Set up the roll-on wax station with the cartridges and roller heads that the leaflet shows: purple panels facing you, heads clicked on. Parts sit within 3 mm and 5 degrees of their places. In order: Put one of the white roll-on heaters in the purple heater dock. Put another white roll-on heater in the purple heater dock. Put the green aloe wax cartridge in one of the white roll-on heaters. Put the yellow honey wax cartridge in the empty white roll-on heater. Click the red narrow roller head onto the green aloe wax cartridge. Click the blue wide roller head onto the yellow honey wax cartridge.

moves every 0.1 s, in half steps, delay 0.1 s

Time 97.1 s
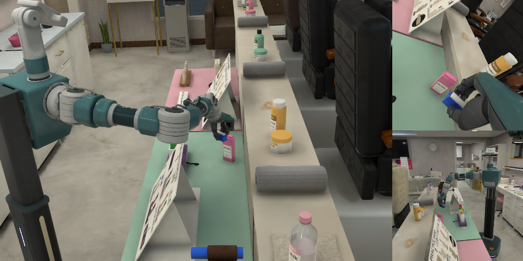C527 R511710650502600504565496576016t521536623i523568625m505565623r490540566l479539559e476648551

R408484556502542501500
R406484555502542501500e516510574
R406486555502542501500e515506589
R404486554502542501500
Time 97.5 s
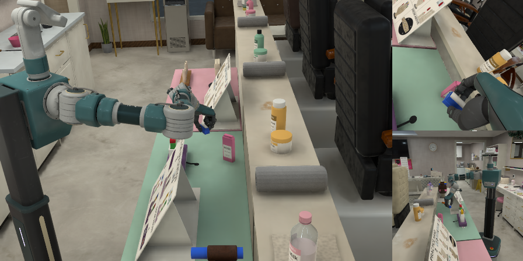C527 R496708660502600505582495557016t521536623i523568625m505565623r490540566l479539559e479650561

R404486554502540501500
R407486553501540503500
R417490547501536503500
R430498538499530502500e487510590
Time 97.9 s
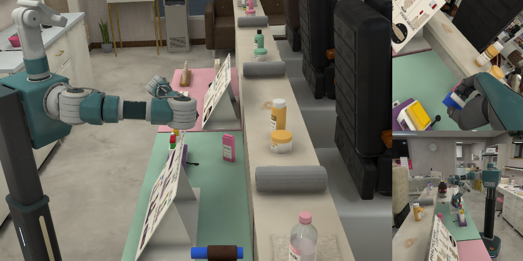C527 R477705671503600506595495531016t521536623i523568625m505565623r490540566l479539559e480652582

R453508525500520500500
R473514513500512500500
R487518502
R496514500
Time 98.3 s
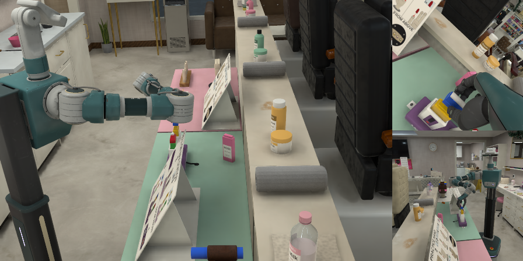C527 R467706677503600506599496515016t521536623i523568625m505565623r490540566l479539559e477655596

hold
R497502501
hold
hold
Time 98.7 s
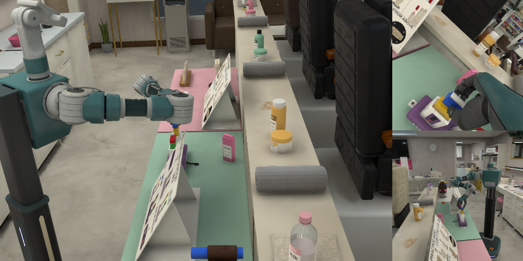C527 R467708677503600506599496515016t521536623i523568625m505565623r490540566l479539559e477656596

hold
hold
hold
R498500499
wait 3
R496502503
R497506505501502498500
R497508505
R496510503501500498500
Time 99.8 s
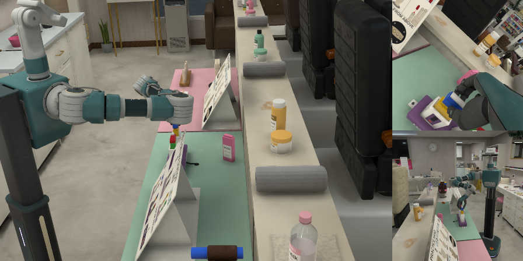C527 R467709678503600506599496515016t521536623i523568625m505565623r490540566l479539559e477656597

R497510501
R497510501
R497512501
R496518500
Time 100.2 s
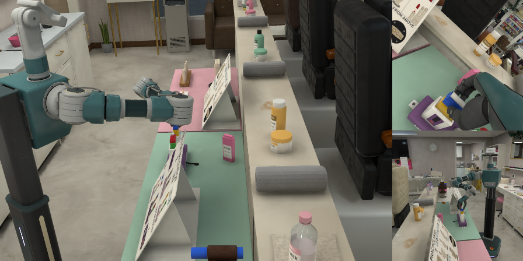C527 R467711678504600507599495515016t521536623i523568625m505565623r490540566l479539559e477657597

R496524498
R498528499
R499526497
hold
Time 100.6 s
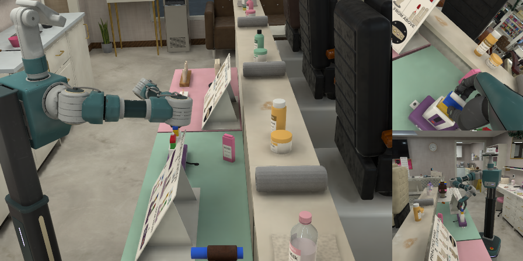C527 R467712679504600507599495515015t521536622i523568625m505564622r490540566l479539559e477659597

R499510497
R499502497
R499500497
hold
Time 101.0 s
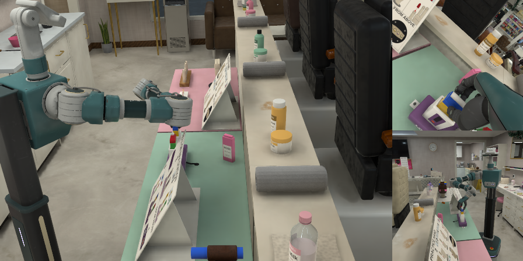C527 R467712678504600507599495515016t521536622i523568625m505564622r490540566l479539559e477659597

hold
R496502498t496517493i500500499m500500499
Rt491479500i500511500m501509499
Ri500511499m501508497
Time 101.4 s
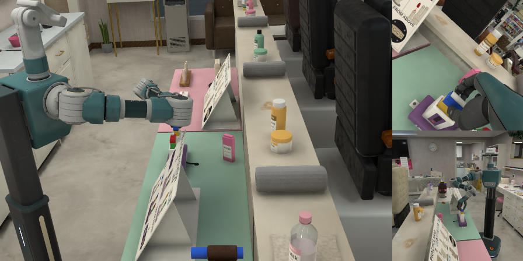C527 R467712678504600507599495515021t519535622i523572625m505569622r490540566l479539559e477659597

Rt494479500i500512499m501508497
Rt497489500i500504500m500510501
Rt498498501i499498501m499505504
Rt498502501i498495501m499500503
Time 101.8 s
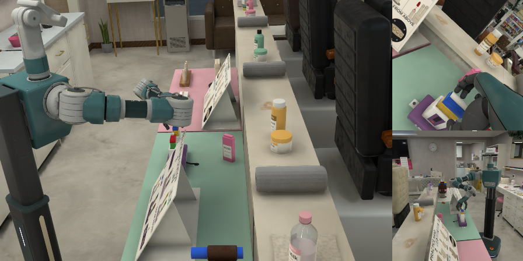C527 R467713678504600506599495515052t512514622i523582624m505579621r490540566l479539559e477659597

Rm499498503
Rt499502501
hold
Rm500500501
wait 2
R496492500
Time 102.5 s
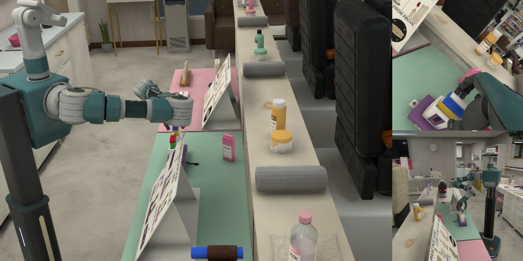C527 R467712678504600506599495515046t511517624i521578625m504578625r490540566l479539559e477659597

R496482500e503488499
R497464501e504478500
R498450499e504474500
R498432499e504470500
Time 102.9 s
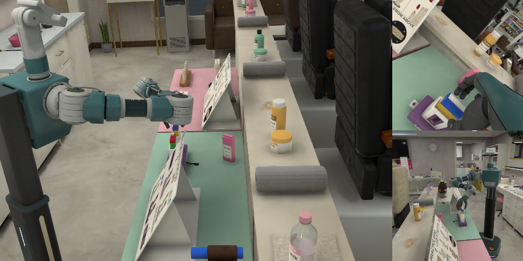C527 R467708678504600507599495515046t510517624i521578625m504578625r490540566l479539559e477655597

R498418499e505466498
R497406501e504460500
R497402501e504454502
R497406501e503438504
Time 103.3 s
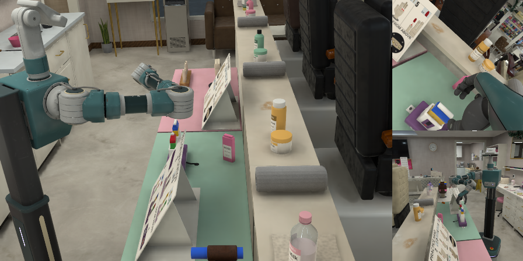C527 R467691678504600507599495515046t510517624i521578625m504578625r490540566l479539559e478647597

R496420500
R496440500e499434497
R498462499e498446495
R498478499e498472499
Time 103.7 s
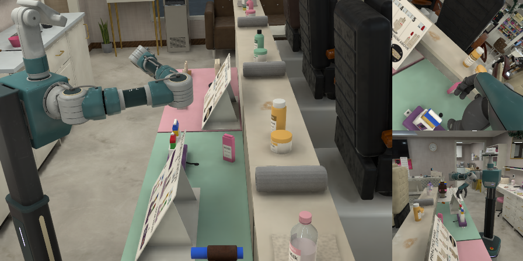C527 R467677678504600507599495515046t510517624i521578625m504578625r490540566l479539559e478635597

Re500498500
hold
hold
hold
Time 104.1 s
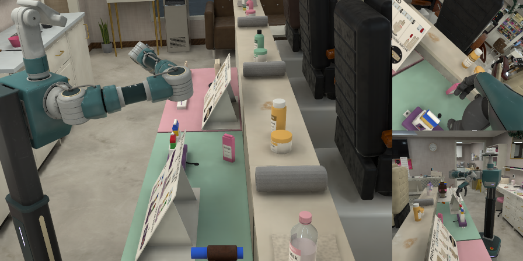C527 R467675678504600506599495515046t510517624i521578625m504578625r490540566l479539559e478634598

hold
hold
hold
hold
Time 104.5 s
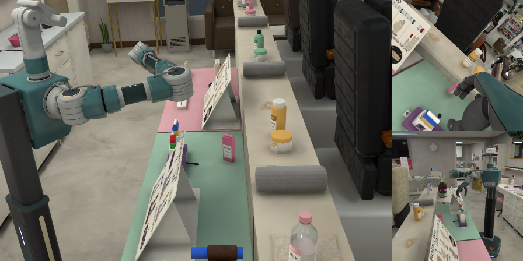C527 R467675678504600506599495515046t510517624i521578625m504578625r490540566l479539559e478634598

hold
hold
hold
hold
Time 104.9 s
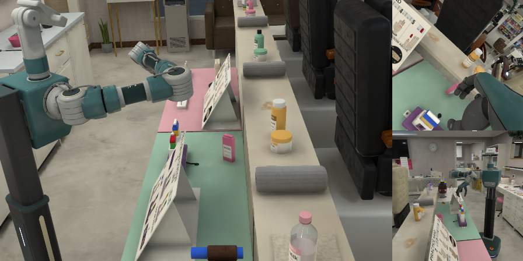C527 R467675678504600506599495515046t510517624i521578625m504578625r490540566l479539559e478634598

done
